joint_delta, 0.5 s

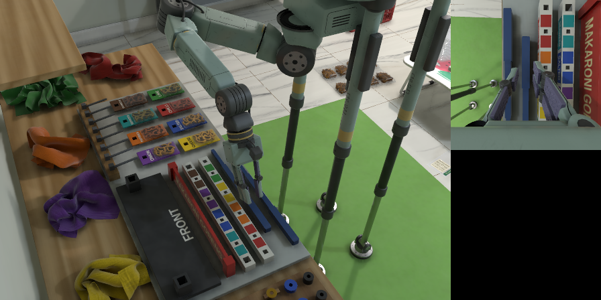R joints 36 105 -89 135 -82 54 7, 510 287 836, -1 44 -90, 100 3 0, 27. Torso joints 600. Base. Camera 915 1003 1742, -31 -67 -68, -91 42 0

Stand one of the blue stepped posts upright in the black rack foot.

R500498493501495499499500 B500500500
